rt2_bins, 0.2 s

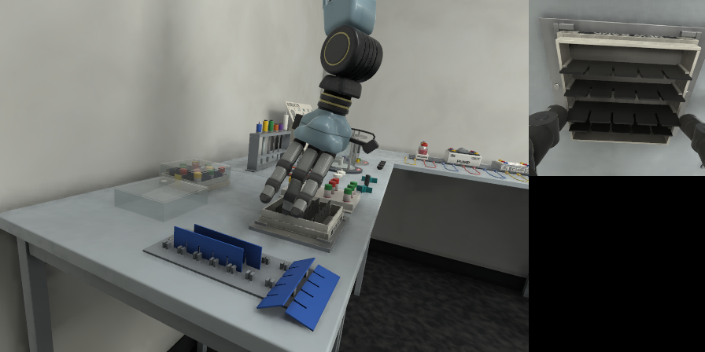R 525 44 65, 20 0 -98, -1 100 0, 120, tips 0 -65 180, 30 128 154, 0 77 178, -30 126 155. Camera 352 608 235, 41 -88 -23, -89 -44 9

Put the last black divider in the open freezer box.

0 128 128 125 128 128 128 80 128 128 128 128 128 128 128 128 128 128 128 128
